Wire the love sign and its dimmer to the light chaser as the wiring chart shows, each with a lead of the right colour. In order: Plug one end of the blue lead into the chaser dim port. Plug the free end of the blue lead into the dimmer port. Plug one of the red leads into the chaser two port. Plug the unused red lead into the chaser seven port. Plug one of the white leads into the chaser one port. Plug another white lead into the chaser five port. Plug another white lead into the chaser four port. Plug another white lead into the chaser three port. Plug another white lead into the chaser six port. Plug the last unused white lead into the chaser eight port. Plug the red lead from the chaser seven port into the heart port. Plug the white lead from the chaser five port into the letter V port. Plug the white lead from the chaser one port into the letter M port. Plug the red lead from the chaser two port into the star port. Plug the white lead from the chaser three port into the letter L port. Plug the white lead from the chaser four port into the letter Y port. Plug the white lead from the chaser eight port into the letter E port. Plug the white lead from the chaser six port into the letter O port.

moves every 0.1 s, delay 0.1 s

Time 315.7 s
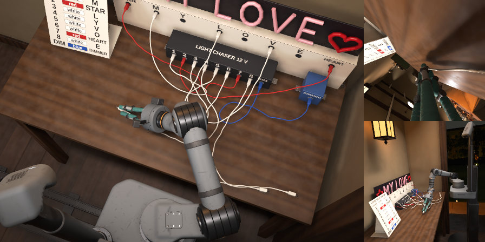C569 R443870409425550543544586475016e504779361

R515471520500518500500e498476476
R519474524500519501500e499480481
R521478527500519500500
R522481529500519500500
R523483529501519500500
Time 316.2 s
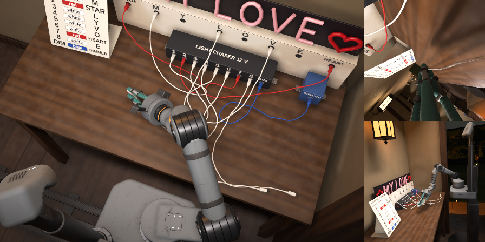C569 R453856421442550564533586462016e503766351

R523484530501519500500
R524484531500519500500
R524484530500519500500
R523483529501519500500
R523483528501519499500
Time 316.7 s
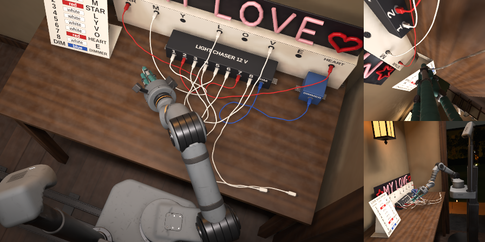C569 R466847437468550580518587453016e502762347

R523484529500519499500
R523484530500520500500
R523484529501520500500
R524486530501519499500
R524489531500519499500
